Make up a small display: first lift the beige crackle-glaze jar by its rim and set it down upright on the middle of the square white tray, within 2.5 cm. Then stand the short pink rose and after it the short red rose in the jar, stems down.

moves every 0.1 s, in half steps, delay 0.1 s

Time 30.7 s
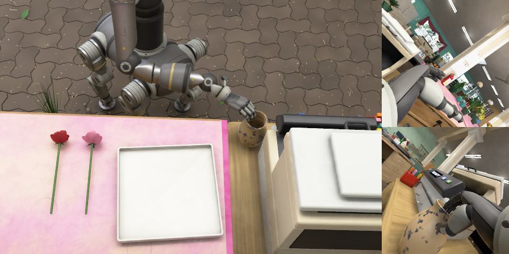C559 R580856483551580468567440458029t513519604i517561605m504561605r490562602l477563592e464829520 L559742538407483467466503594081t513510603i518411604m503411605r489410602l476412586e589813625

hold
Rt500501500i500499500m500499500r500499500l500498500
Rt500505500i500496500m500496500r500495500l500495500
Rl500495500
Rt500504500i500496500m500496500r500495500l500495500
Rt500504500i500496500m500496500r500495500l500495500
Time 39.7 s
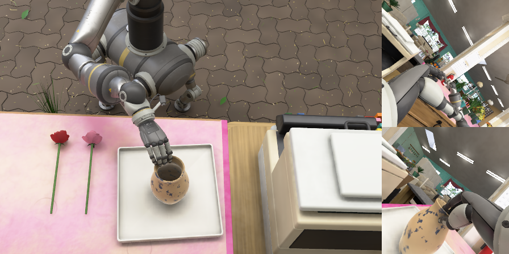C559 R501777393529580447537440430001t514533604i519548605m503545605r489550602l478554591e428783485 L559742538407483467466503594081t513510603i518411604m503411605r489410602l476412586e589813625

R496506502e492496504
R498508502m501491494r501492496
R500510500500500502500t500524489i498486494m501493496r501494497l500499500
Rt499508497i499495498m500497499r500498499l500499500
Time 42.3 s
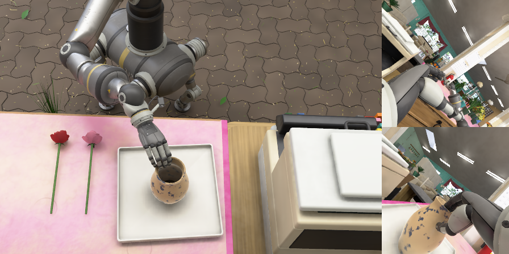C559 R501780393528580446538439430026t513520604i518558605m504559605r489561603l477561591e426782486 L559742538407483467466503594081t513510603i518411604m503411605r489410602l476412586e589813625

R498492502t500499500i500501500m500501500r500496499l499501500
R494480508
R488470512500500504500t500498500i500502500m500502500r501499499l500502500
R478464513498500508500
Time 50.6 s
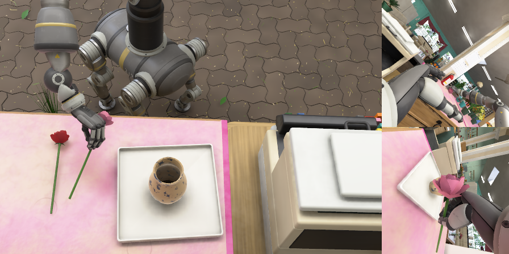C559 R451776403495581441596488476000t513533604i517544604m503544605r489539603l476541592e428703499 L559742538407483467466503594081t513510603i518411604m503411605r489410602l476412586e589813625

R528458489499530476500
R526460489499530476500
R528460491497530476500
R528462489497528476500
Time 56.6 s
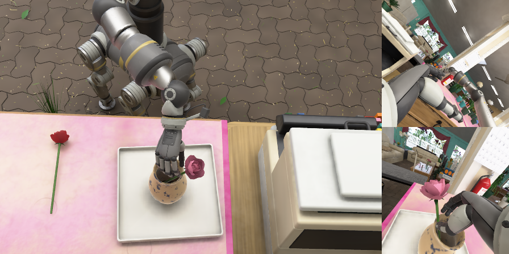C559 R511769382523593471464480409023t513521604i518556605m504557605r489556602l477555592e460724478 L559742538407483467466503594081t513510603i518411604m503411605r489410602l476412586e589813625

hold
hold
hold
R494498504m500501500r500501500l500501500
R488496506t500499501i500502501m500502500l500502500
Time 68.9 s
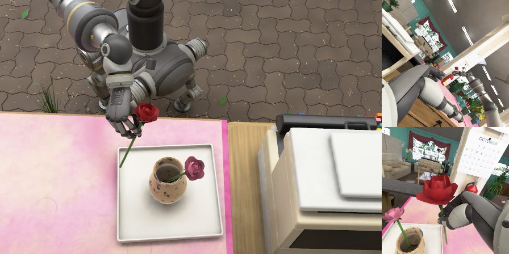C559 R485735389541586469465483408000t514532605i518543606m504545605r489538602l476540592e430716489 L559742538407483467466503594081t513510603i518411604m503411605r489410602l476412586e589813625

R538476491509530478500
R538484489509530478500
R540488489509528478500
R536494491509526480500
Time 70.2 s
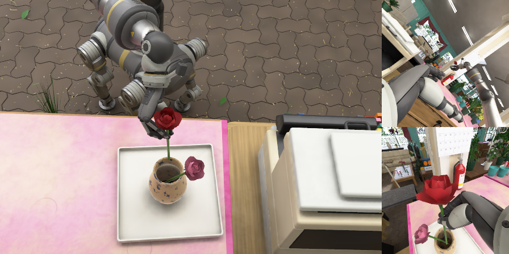C559 R502729385552576460428513432000t514532605i518543606m504545605r489538602l476540592e456710485 L559742538407483467466503594081t513510603i518411604m503411605r489410602l476412586e589813625

R502508496498500502500
R504516490496500504500
R507526484494500506500
R511540480496500506500
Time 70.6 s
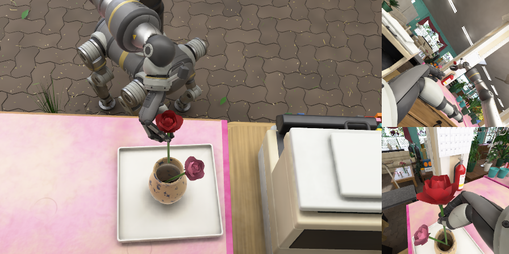C559 R503731383550576459428510431000t514532605i518543606m504545605r489538602l476540592e456711485 L559742538407483467466503594081t513510603i518411604m503411605r489410602l476412586e589813625

R511554478498500508500
R509566476504500508500t500513495i499494498
R509574476508500506500
R507578478512500504500
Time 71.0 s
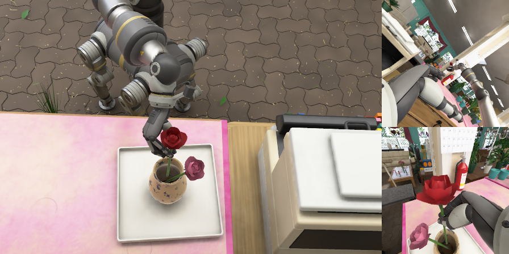C559 R505743379546579459428507431000t513532605i518543606m504545605r489538602l476540592e461716482 L559742538407483467466503594081t513510603i518411604m503411605r489410602l476412586e589813625

R505578482516500505500
R502574488514500504500
R502568492512500502500
R500556498508500502500
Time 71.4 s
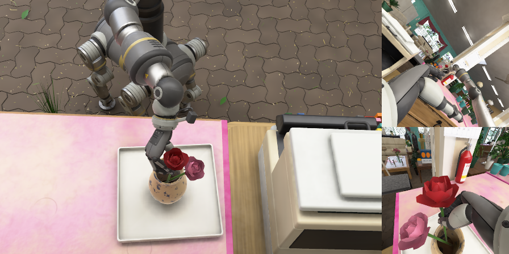C559 R506760375544584467427511432000t513532605i518543606m504545605r489538602l476540592e468725478 L559742538407483467466503594081t513510603i518411604m503411605r489410602l476412586e589813625

R500544502
R500530504502500500500
R500520504
R500512502
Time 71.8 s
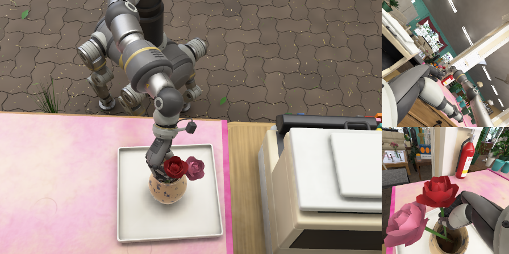C559 R506768376543585470427513433000t513532605i518543606m504545605r489538602l476540592e469729477 L559742538407483467466503594081t513510603i518411604m503411605r489410602l476412586e589813625

Rt501510497i499496499m500496499
Rt500503499i500499500m500499500
Rt500499500i500501500m500500499
Rm500501499r500501500l500501500
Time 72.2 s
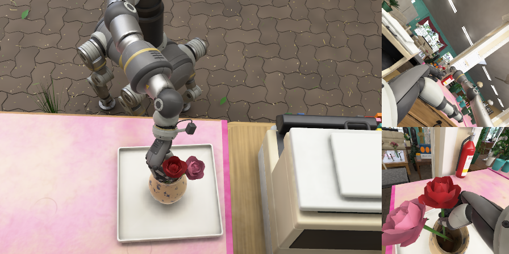C559 R506769376543585470427513433001t513531605i518543606m504546606r489538602l476540592e468729476 L559742538407483467466503594081t513510603i518411604m503411605r489410602l476412586e589813625

Rr500502500l500502500
Rt500499499i500501500m500501500
Rt500497499i500503500m500503500r500504500l500504500
Rt500494500i500508500m500506500r500509500l500507500
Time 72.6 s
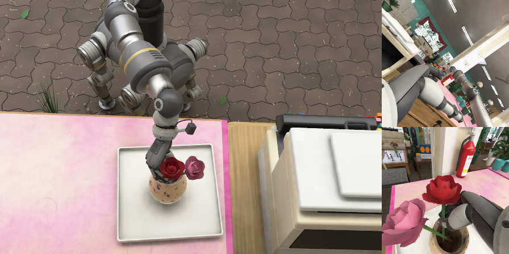C559 R505769376543585470427513433004t513530604i518544606m504547605r489540602l477542592e468729476 L559742538407483467466503594081t513510603i518411604m503411605r489410602l476412586e589813625

R500502500t500491500i500512500m500509500r500512501l500514500
Rt500492501i500511500m500508500r500513500l500514500
Rt500496500r500510500
Rt500499500l500505500
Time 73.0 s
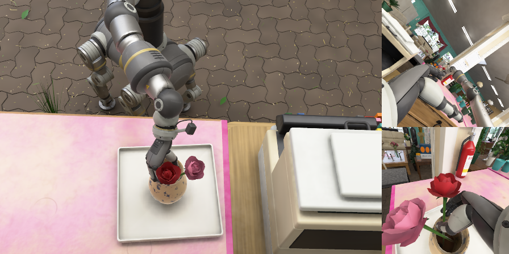C559 R506770376543585470427513433023t513521605i518556606m503556605r489554602l477556592e468729476 L559742538407483467466503594081t513510603i518411604m503411605r489410602l476412586e589813625

hold
hold
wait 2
R496498504l500501500
R492496510t500499500i499501500m500501500r501501500l500502500
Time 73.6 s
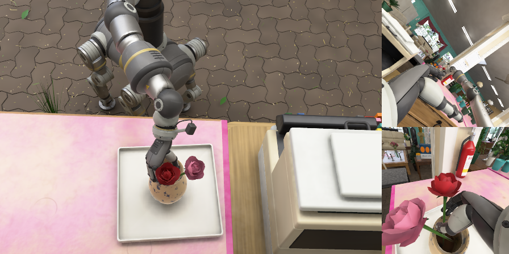C559 R505770376543585470427513433025t513521604i518558606m503557605r489558602l476559592e467729477 L559742538407483467466503594081t513510603i518411604m503411605r489410602l476412586e589813625

R481490519
R473486529m500502500r500502500
R463484537t500498500i500501500m500502500r500502500l500502500
R459480545t500499500l500501500
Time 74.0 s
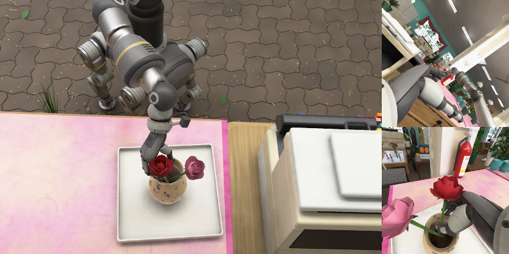C559 R501767381543585470427513433027t513520604i517559606m503559605r490559602l476561592e460725478 L559742538407483467466503594081t513510603i518411604m503411605r489410602l476412586e589813625

R456478547502498500500t500497500i500503500m500503500r500503500l500503500
R459476545t500499500i500501500m500501500r500501500l500501500
R461476541t500496500i500504500m500504500r500504500l500504500
R467476535t500499500i500501500m500501500r500501500l500501500
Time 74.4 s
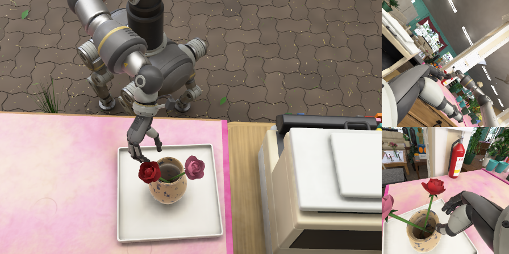C559 R492763390543585470428513432031t513518604i517561606m503561605r490562602l476563592e444719482 L559742538407483467466503594081t513510603i518411604m503411605r489410602l476412586e589813625

R473478529t500496500i500504500m500504500r500504500l500504500e459488521
R477480523t500499500i500501500m500501500r500501500l500501500
R483484517t500496500i500504500m500504500r500503500l500504500
R488490514t500496500i500504500r500503500
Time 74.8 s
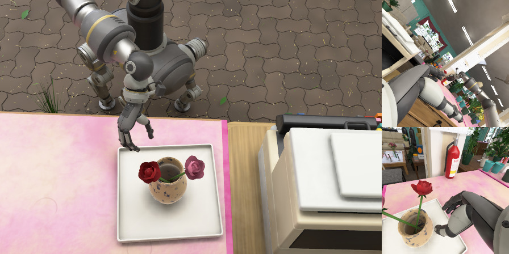C559 R486758396543585470428513432037t512515604i517564606m503565605r490565602l476567592e434716486 L559742538407483467466503594081t513510603i518411604m503411605r489410602l476412586e589813625

R492494508m500503500r500503500
hold
R500498500
hold
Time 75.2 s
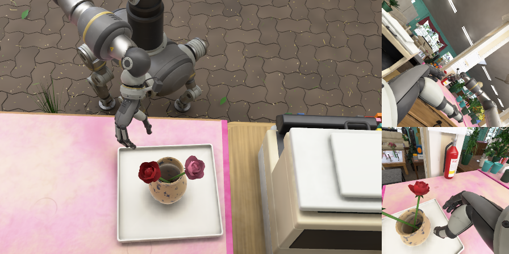C559 R485757398543585471428513432044t512511604i517568606m503568605r490568602l476569592e431716488 L559742538407483467466503594081t513510603i518411604m503411605r489410602l476412586e589813625

hold
hold
R500500500
hold
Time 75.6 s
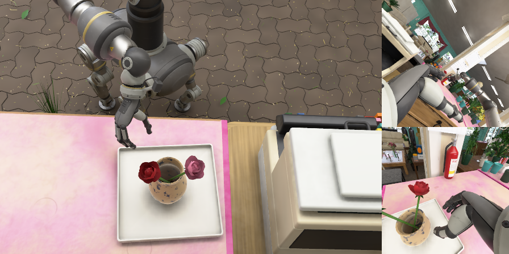C559 R485757398543585471428513432044t512511604i517568606m503568605r490568602l476569592e431716488 L559742538407483467466503594081t513510603i518411604m503411605r489410602l476412586e589813625

hold
hold
hold
hold
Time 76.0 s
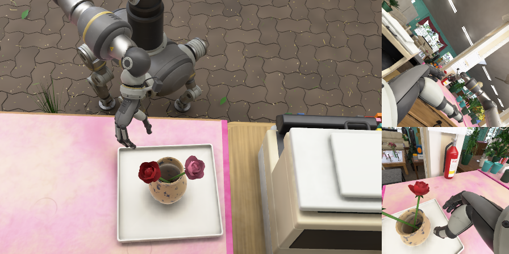C559 R485757398543585471428513432044t512511604i517568606m503568605r490568602l476569592e431716488 L559742538407483467466503594081t513510603i518411604m503411605r489410602l476412586e589813625

done
